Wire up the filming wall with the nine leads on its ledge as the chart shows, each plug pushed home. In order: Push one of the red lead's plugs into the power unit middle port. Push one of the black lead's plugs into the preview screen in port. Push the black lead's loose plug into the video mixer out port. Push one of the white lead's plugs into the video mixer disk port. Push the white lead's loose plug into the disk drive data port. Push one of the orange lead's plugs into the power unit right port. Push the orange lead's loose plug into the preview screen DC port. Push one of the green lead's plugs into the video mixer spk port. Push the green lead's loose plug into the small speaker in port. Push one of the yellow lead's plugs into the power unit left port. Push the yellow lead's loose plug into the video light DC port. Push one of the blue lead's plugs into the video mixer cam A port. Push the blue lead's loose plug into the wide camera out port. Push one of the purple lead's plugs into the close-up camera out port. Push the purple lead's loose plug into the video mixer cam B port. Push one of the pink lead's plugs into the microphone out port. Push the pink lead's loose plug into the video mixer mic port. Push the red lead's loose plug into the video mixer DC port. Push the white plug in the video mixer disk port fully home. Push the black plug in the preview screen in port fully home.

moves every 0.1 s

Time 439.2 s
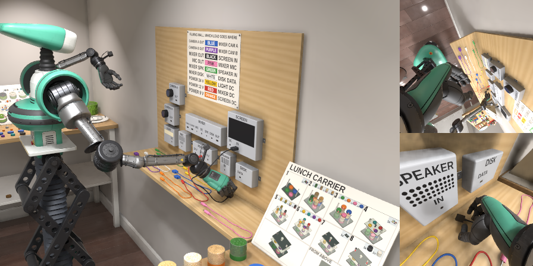C516 R526679642526585545586501449017t517525606i517569608m506544574r490540566l479539559e414623598 L391582779578520440505404473020t515471624i521436625m504435625r488435622l472433609e277578786

R511509508500499499500
hold
hold
hold
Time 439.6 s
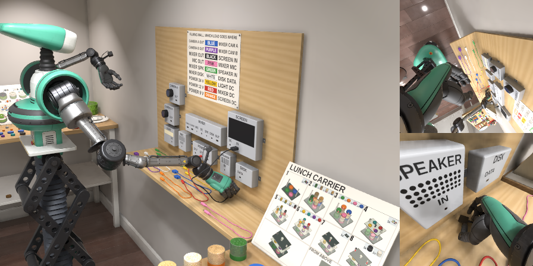C516 R527680643527585545586500449017t517525606i517569608m506544574r490540566l479539559e416623602 L391581779578520440504404473020t515471624i521436625m504435625r488435622l472433609e277578786

hold
hold
R501499501
R501499502
hold
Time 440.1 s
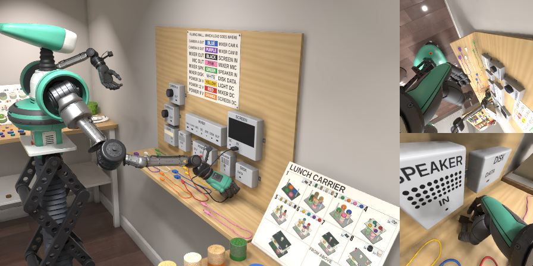C516 R528680643527585545586500449017t517525606i517569608m506544574r490540566l479539559e416623602 L391582779578520440505404473020t515471624i521436625m504435625r488435622l472433609e277578786

hold
hold
R501508498500500501500
R503515496
